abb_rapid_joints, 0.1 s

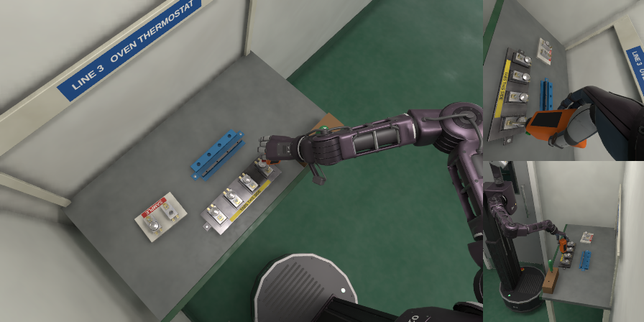R joints 81 51 -101 104 48 -47 19, 547 -173 1037, 22 -30 -93, 71 71 -6, 37, tips 10 11 106, 20 59 105, 2 61 104, -11 62 104, -24 79 90. Torso joints 816. Base. Camera 450 136 1824, 18 -27 -95, -72 -69 6
MoveAbsJ [81.2,50.9,-100.9,104.0,48.2,-46.6,18.6], vmax, fine, tool0;
g_MoveTo 36.6;
Set_thumb [10.1,11.0,106.2];
Set_index [20.4,59.4,104.6];
Set_middle [2.1,61.0,103.8];
Set_ring [-10.9,62.2,103.6];
Set_little [-23.6,78.9,90.0];
Set_torso [816.5];
Set_base [0.0,0.0,0.0];

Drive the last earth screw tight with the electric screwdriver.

MoveAbsJ [82.5,51.3,-101.8,103.7,52.1,-45.9,13.8], vmax, fine, tool0;
g_MoveTo 21.5;
Set_thumb [17.1,46.5,98.2];
Set_index [19.0,47.9,102.2];
Set_middle [2.9,47.6,99.5];
Set_ring [-10.2,49.2,100.7];
Set_little [-23.4,78.8,90.0];
Set_base [0.1,0.0,0.0];
